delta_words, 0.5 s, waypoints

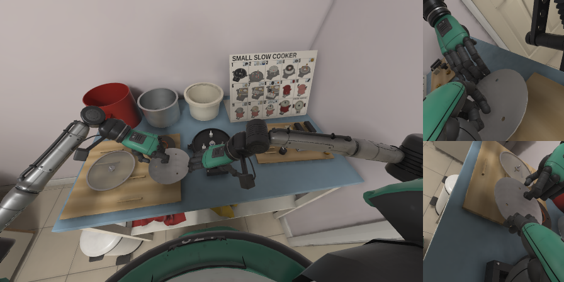R 16 448 208, 8 100 -1, -99 8 15, 96, tips 15 -36 106, 21 130 106, 4 129 109, -13 131 104, -31 125 84. L -189 442 250, 12 99 -2, -98 12 14, 26, tips 19 -19 106, 16 -75 107, 6 -44 74, -10 -40 66, -21 -39 59. Base. Head -9 48. Camera 513, 1 79 62, 100 -1 0

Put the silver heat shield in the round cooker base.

R right 60 away 85 ccw 11t500500500i501502499m499517488r502504497l501499501 L right 68 down 3 away 47 ccw 11 tipright 1 close 15t499495495i500500500m500500500r500500500l500500500 B500500500
